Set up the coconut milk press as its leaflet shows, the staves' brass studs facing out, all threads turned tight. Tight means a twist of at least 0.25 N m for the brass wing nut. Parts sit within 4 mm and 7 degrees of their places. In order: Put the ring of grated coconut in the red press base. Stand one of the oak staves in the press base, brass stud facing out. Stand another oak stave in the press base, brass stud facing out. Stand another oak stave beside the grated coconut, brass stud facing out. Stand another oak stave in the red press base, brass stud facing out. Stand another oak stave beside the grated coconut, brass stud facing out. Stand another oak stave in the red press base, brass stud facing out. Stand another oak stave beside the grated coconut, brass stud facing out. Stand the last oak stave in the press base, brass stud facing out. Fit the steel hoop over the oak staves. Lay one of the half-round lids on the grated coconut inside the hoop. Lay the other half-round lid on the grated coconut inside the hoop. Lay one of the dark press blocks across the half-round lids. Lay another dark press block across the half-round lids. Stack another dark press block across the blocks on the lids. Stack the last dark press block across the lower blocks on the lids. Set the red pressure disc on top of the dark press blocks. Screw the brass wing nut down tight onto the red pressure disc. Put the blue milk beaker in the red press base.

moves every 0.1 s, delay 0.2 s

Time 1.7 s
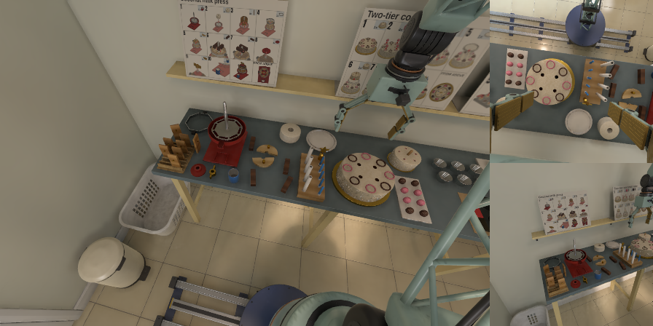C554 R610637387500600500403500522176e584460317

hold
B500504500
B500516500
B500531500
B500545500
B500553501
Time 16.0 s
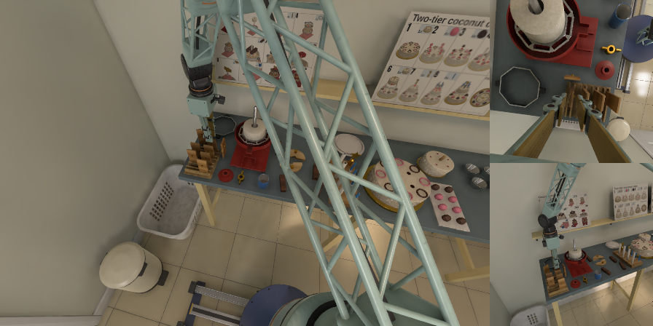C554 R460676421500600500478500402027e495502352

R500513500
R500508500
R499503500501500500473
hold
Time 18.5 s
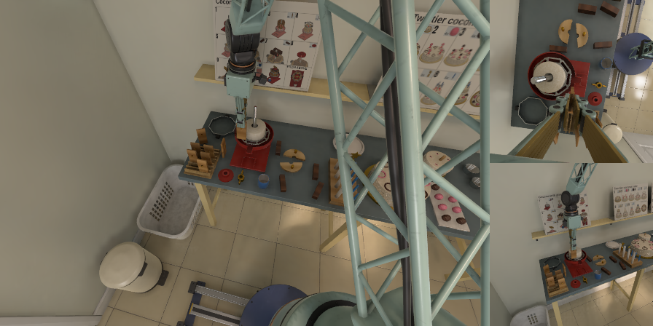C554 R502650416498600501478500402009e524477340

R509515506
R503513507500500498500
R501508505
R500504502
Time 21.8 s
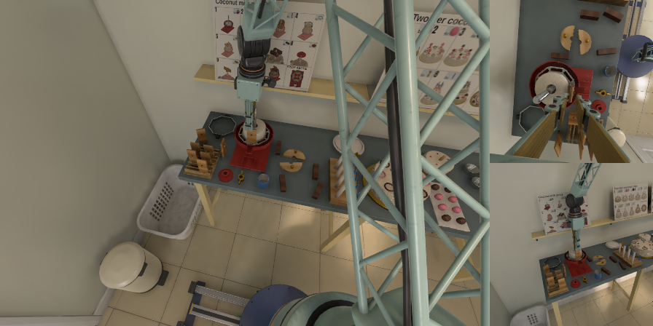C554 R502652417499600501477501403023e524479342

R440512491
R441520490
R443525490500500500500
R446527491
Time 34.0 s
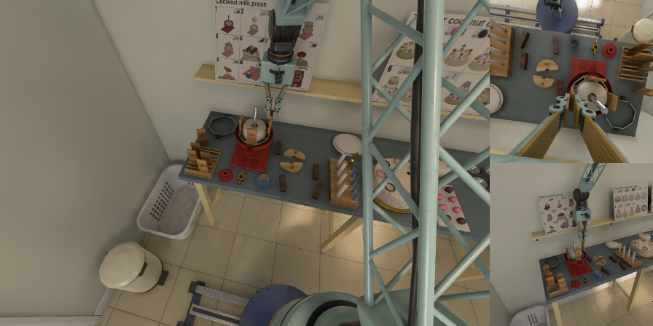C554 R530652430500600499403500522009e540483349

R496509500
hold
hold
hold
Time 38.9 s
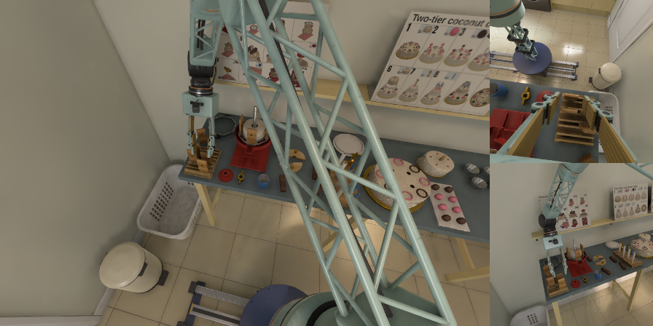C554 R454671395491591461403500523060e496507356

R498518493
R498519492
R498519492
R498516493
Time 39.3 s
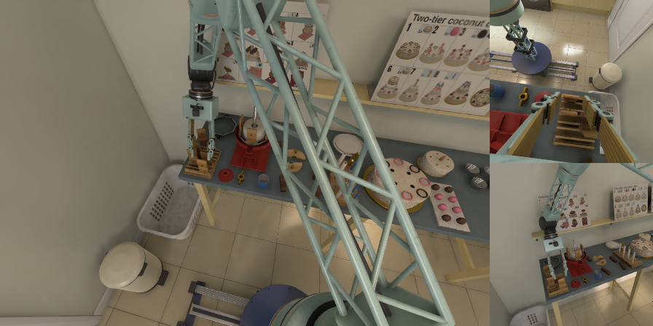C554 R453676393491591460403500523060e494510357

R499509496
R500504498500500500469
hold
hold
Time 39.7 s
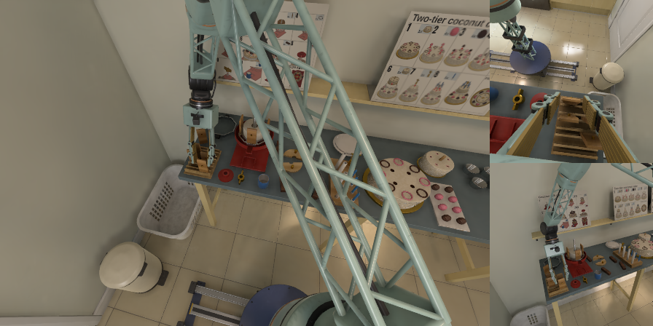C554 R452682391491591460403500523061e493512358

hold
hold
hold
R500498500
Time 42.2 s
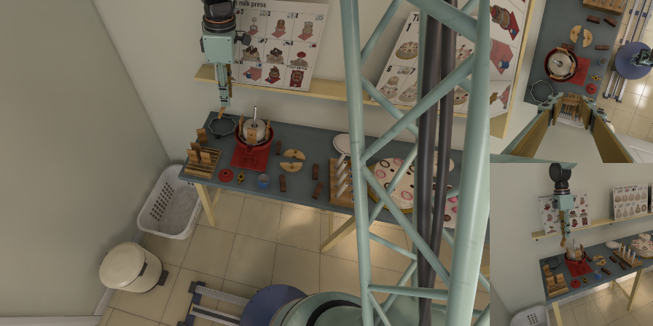C554 R486617419501599511507511401042e521463320

R533520537513457484500
R533527538511459482500
R531532537508461482500
R527535534505465484500
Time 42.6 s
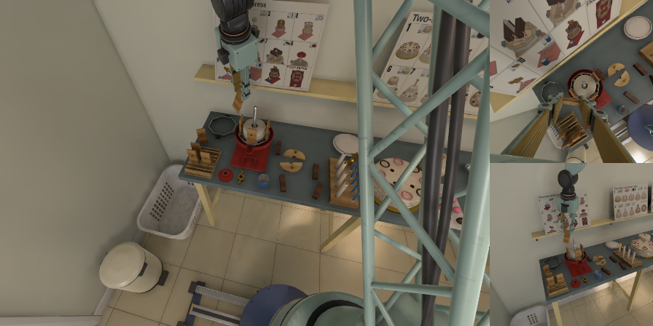C554 R500623434507595531567519429042e523466325

R525538530501470487500
R522542525500479490500
R518543519500487494500
R511541509501493497500
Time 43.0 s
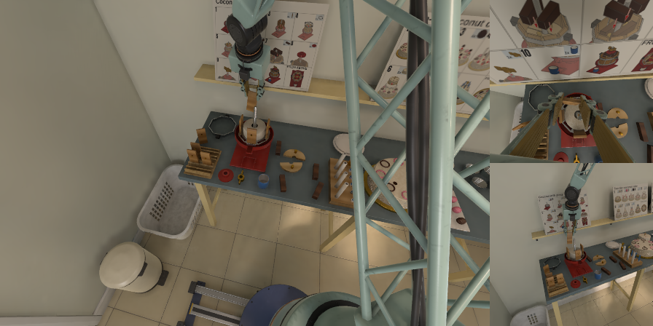C554 R511638447509592538595504469042e526475338

R506536500
R502527495
R499518494
R499509495
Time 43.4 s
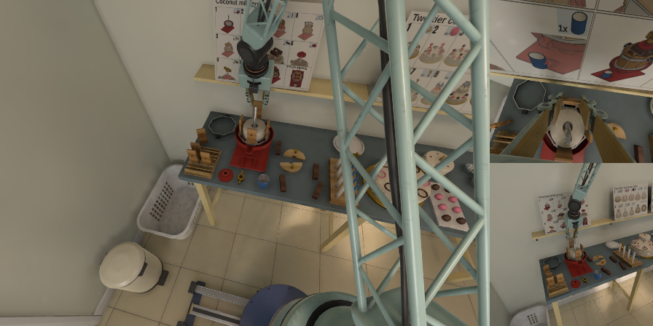C554 R516654450509592539597500478042e526483347

hold
hold
hold
R500501500
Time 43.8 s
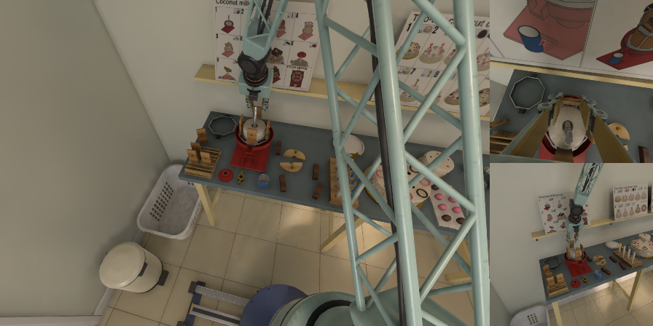C554 R515657448509591540597500478042e525484347

R500503500
R500504499500501499500
R500505499
R500505500
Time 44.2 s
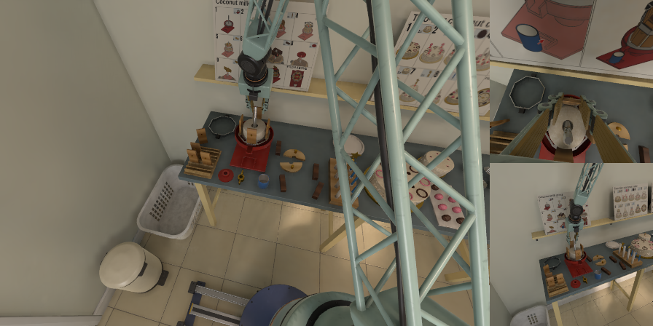C554 R515658448509591539597500477042e525485348

R500506500
R500506500
R500506500
R500506500
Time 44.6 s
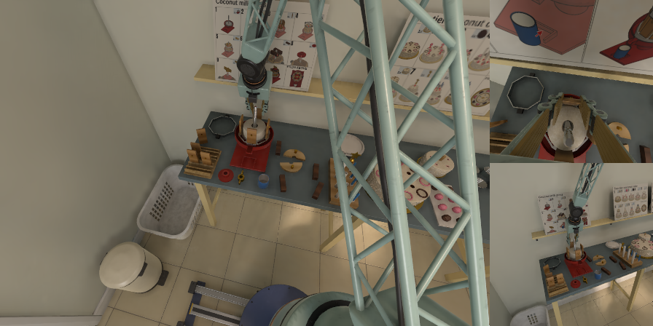C554 R515660448510591539597500477042e524486349

R500506500
R500504500
R500502500
hold
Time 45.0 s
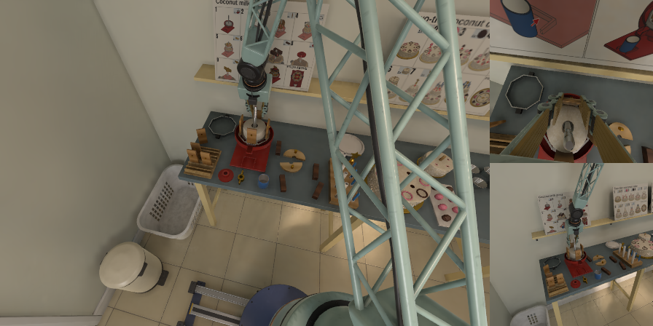C554 R515662448510591539597500477042e524488350

hold
R500501500500500500513
hold
hold
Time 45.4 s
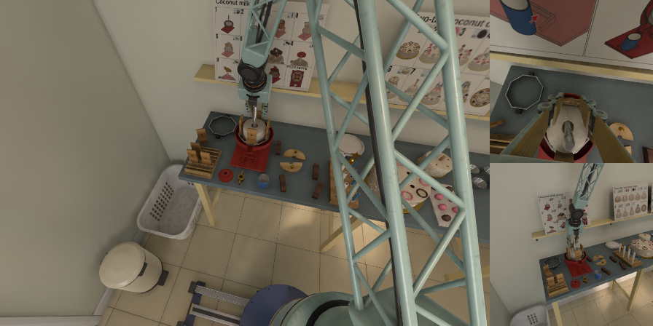C554 R515663448510591540597500477042e524488350

hold
R500498499
R499492497
R498485494
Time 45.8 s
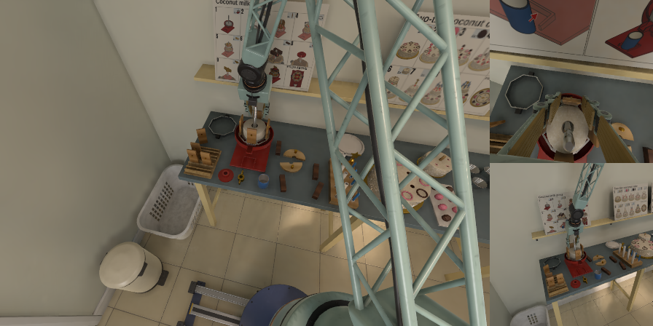C554 R515663448510591540597500477056e524488350

R498479490
R497475490
R496471493
R493467496499500500497
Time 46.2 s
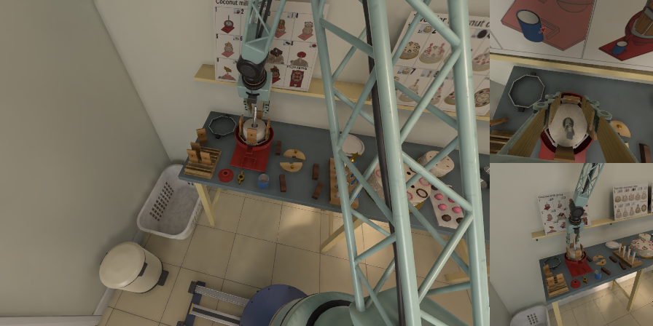C554 R514656445510591540597500477056e524482344

R485458496
R476453492499501501491
R464458484499503503500
R457471479497509506493
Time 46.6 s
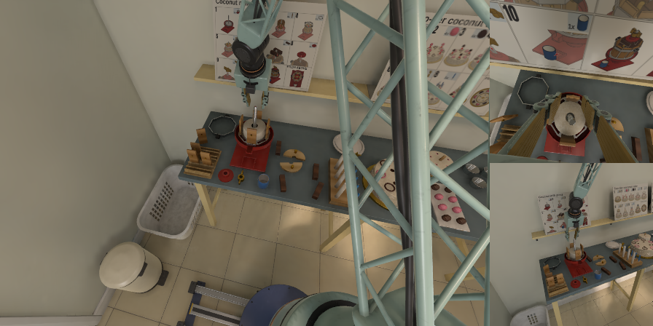C554 R510640443509591540597500477050e523472334

R450488473495520512500
R447502469493530517494
R448514467491535520500
R449522468490537521496
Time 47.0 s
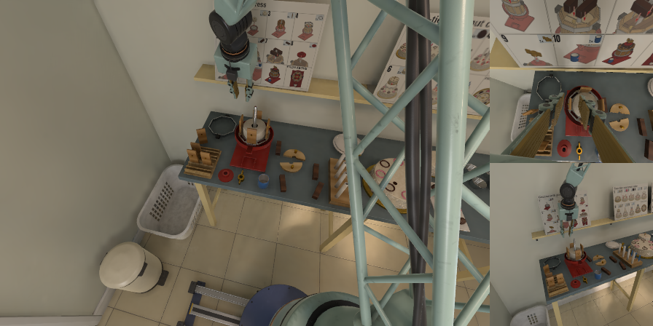C554 R492630433506594535590510457037e516468326

R451529469489538520500
R453533469488537518497
R455536470487536516500
R457538472487536515500
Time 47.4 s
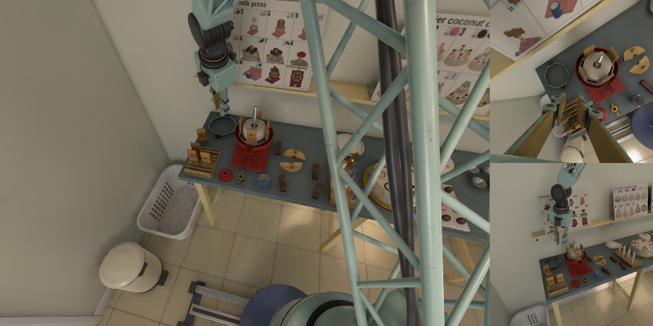C554 R471639420495597522550522416027e508472328

R458541473486534514500
R460543475487531512500
R464544479489525509500
R469542483492517506500
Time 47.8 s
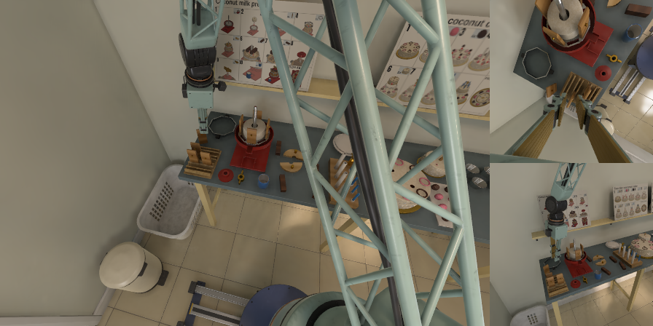C554 R453655408485598510499510401026e499482335

R480534490496509504500
R491523497
R498511499
hold
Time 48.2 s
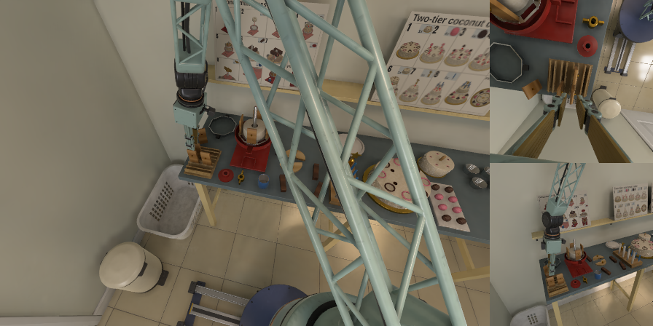C554 R442670402481598505477501403026e492491340

hold
hold
R499505501
R498510501
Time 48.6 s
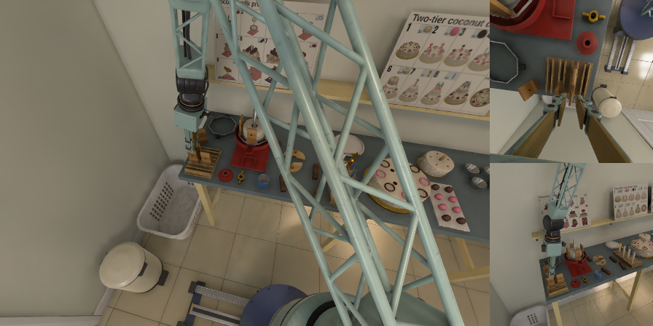C554 R442672403480598505477500403026e492491341

R497515501
R497517501500499500500
R497516500
R497515500
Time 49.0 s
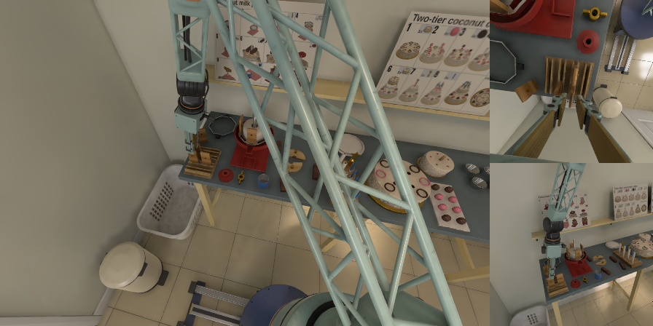C554 R441676403480598505477500403026e490495343

R498509500
R499503501500500501474
hold
R501500500
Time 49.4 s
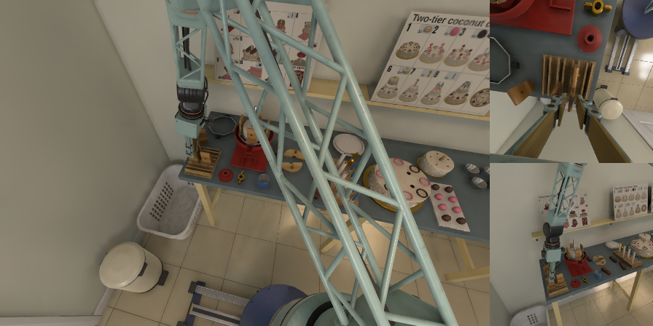C554 R440681403480598504478500402026e488499345

hold
hold
hold
R500499500
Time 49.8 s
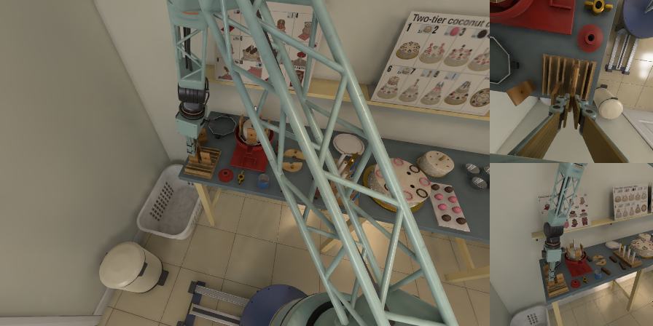C554 R440681403479598504478500402009e489498345

R500493500
R500486500500501500500
R499478500500503500500
R499473500499507500500
R498466501497518501500
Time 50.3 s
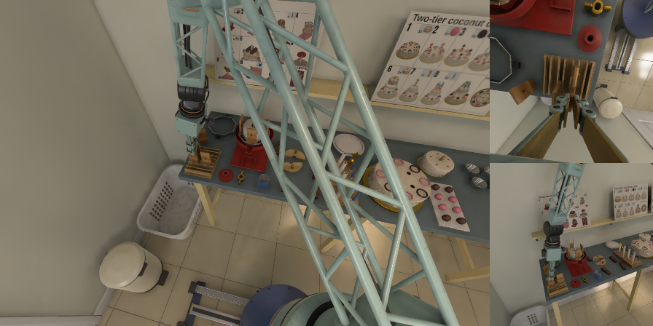C554 R440678403479598505477500403009e490495343

R498459504496529503500
R501455508496535504500
R505456513496537505500
R509458518495538506500
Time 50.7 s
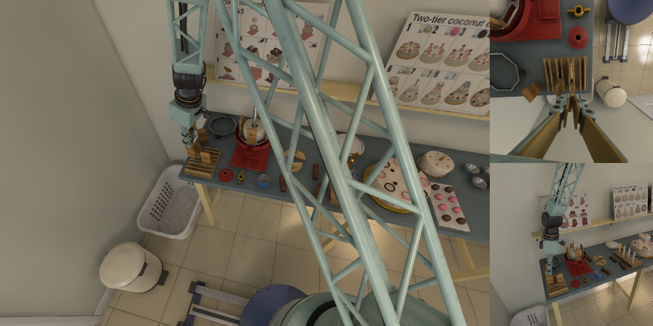C554 R439662404478597508448495415009e494484335

R514460523494539506500
R519463526493540506500
R524469528493538505500
R525476529494536503500
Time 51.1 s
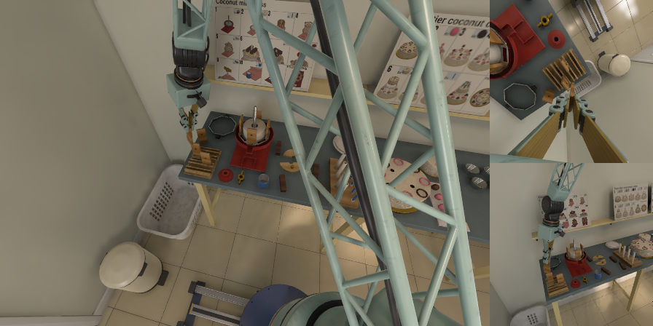C554 R444645412476596514411485456009e503476330

R528482528495534500500
R528486527496531498500
R530490527497530497500
R533495528497531495500
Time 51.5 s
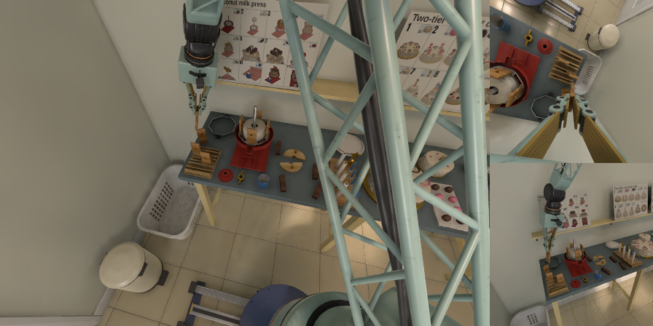C554 R455635424480597516403479507009e509474331

R536499529497531494500
R541504530498531493500
R546511530499532492500
R548517528500531490500
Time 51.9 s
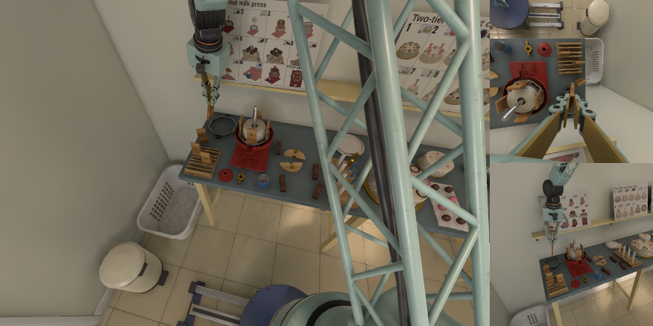C554 R469633435493598516415486550009e512478337

R548524525500528489500
R545529520500522490500
R538531514500512492500
R531530507500504494500
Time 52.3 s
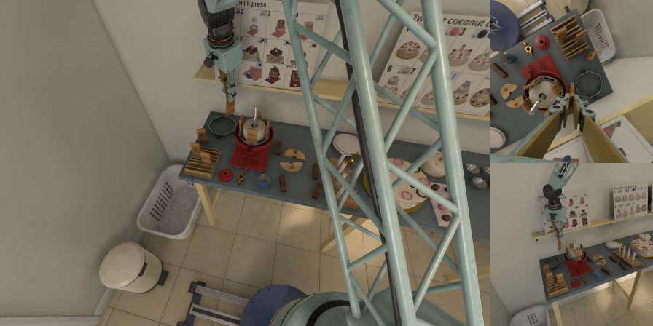C554 R489640446510599512442496581009e513488348

R521528500
R514525496
R508520494500499499500
R504514494
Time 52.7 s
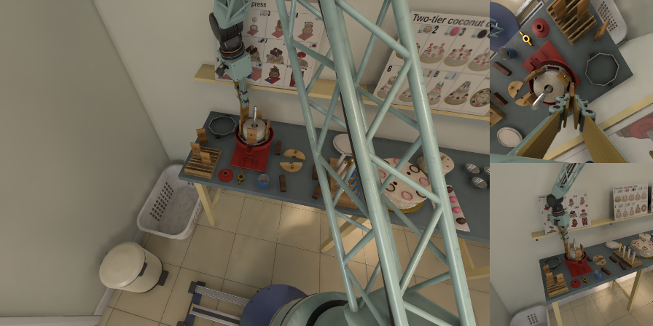C554 R501652449517598511448500585009e515494353

hold
hold
hold
hold
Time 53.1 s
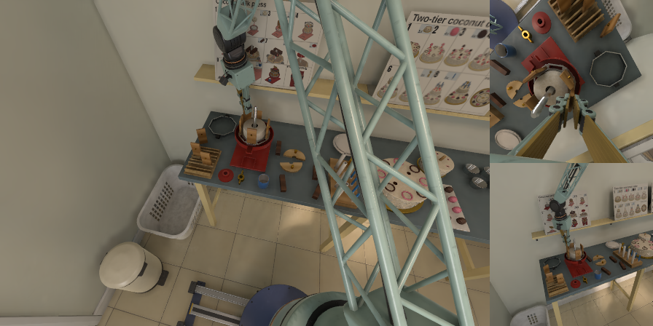C554 R502657447518598511447500585009e515495354

R500501500
R500503500
R500505500501500499500
R500506500
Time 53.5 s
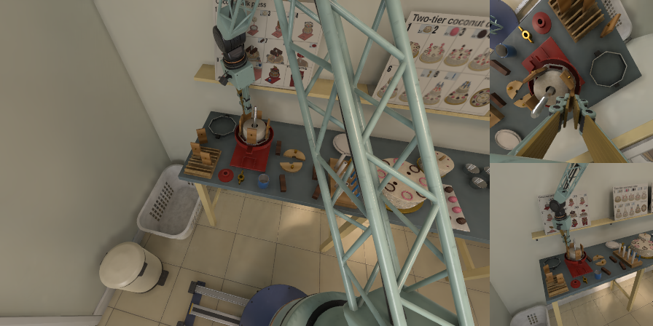C554 R502657447518598511447500585009e515496355

R500505500
R500505500
R500506500
R500506500
